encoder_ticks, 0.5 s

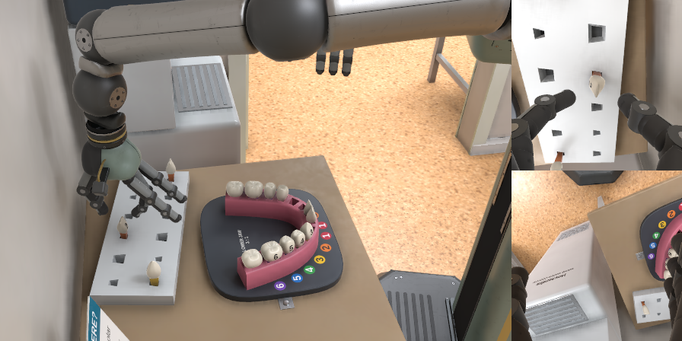R joints 118 12 -99 128 -70 20 118, 336 -1 271, 0 0 -100, 0 100 0, 126, tips 0 -75 145, 23 74 147, 0 74 147, -23 74 147. L joints 90 24 -114 49 -71 15 -60, 676 298 95, 1 0 -100, 100 5 1, 39, tips 0 29 145, 23 -101 130, 0 -27 147, -23 -103 129. Torso joints 784. Camera 364 1017 790, 9 -77 -63, -99 -12 2
3394,2181,921,3510,1251,2271,3391,126,0,-75,145,23,74,147,0,74,147,-23,74,147,3067,2325,756,2602,1243,2218,1366,39,0,29,145,23,-101,130,0,-27,147,-23,-103,129,784

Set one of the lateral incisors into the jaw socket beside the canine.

3394,2181,921,3510,1251,2271,3391,126,0,-75,145,23,74,147,0,74,147,-23,74,147,3034,2303,743,2558,1272,2228,1341,38,0,29,145,23,-103,129,0,-27,147,-23,-103,129,784
